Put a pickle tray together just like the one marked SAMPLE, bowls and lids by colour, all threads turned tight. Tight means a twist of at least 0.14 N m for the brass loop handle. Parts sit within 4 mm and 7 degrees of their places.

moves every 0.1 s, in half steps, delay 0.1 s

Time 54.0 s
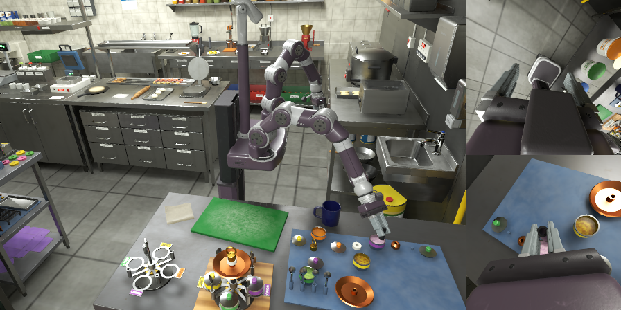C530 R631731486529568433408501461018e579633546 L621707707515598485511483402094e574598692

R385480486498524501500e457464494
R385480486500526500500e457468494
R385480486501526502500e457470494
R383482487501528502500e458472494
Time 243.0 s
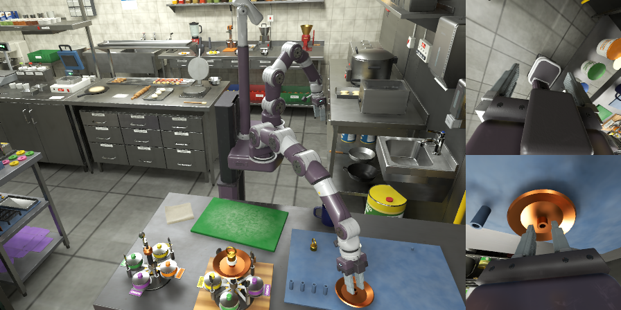C530 R598755442515594470590500543033e561665512 L621706707515598485511483402094e572600690

R499506502
R497504503
hold
hold
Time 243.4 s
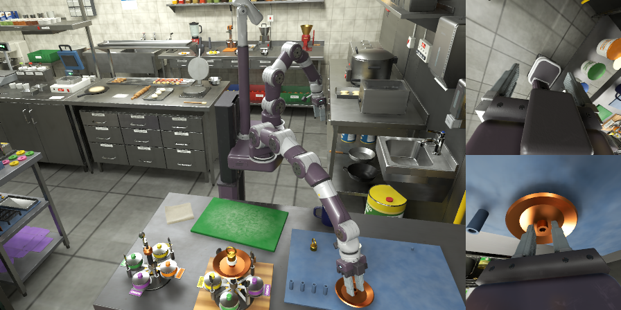C530 R598757442515594469590500543033e561666512 L621706707515598485511483402094e572600690

R498498501500500500467
hold
hold
hold
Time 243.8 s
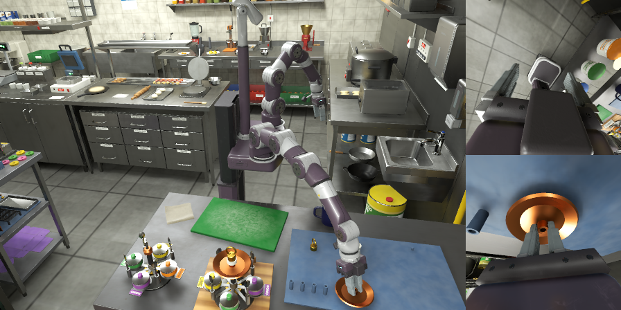C530 R598757442515594469590500543021e561667512 L621706707515598485511483402094e572600690

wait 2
R501484502
R499470502
R492454502498502501500
R482444503500504500500
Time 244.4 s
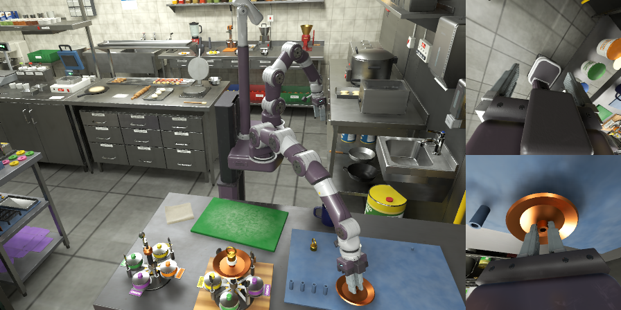C530 R597752442514594469590500543021e561661513 L621706707515598485511483402094e572600690

R472428504500508500500
R462418505500510500500
R447410505500510500500
R435410507502512499500
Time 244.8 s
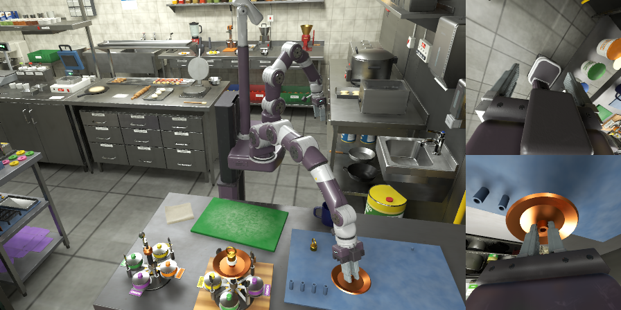C530 R590736443513594468593500537021e556645515 L621706707515598485511483402094e572600690

R425412508502512499500
R419416508501512502500
R415422509501516502500
R411426508500518500500
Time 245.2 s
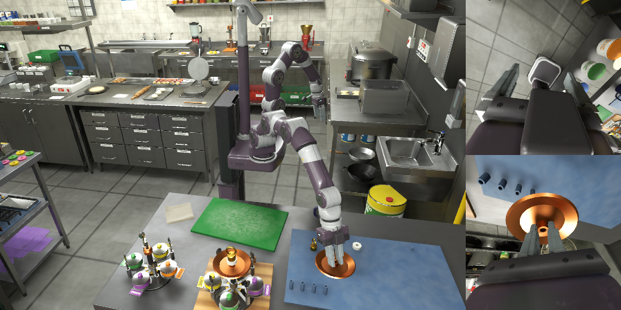C530 R573719444510594467596500528021e547628519 L621706707515598485511483402094e572600690

R405432510500520500500
R402438508502520501500
R400442509502522501500
R398444509500522500500
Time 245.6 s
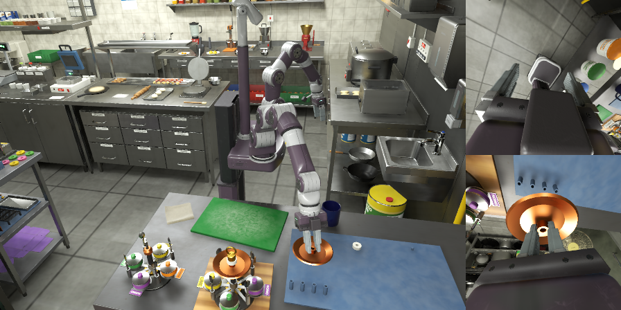C530 R553706446505594466599500514021e537618525 L621706707515598485511483402094e572600690

R395448511500524500500
R394452509501524502500
R392456509501526502500
R392458509501526502500
